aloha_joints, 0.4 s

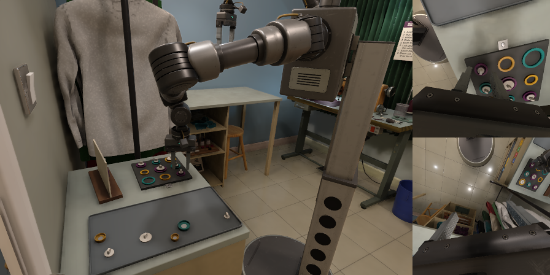R joints 153 -4 -135 100 -27 54 -160, 457 -25 488, 0 0 -100, 0 100 0, 110. L joints 73 55 -104 109 -65 -18 81, 414 376 51, 1 0 -100, 86 51 0, 42. Torso joints 898. Base. Camera -74 1021 504, 47 -80 -38, -85 -52 3
[1.266, 0.968, -1.819, 1.895, -1.137, -0.322, 1.416, 0.38, 2.673, -0.077, -2.362, 1.750, -0.475, 0.943, -2.793, 1.00, 0.898, 0.000, 0.000, 0.000]

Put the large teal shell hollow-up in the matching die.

[1.255, 1.157, -1.817, 1.985, -1.115, -0.326, 1.296, 0.44, 2.673, -0.078, -2.362, 1.750, -0.475, 0.943, -2.792, 1.00, 0.898, 0.000, 0.000, 0.000]
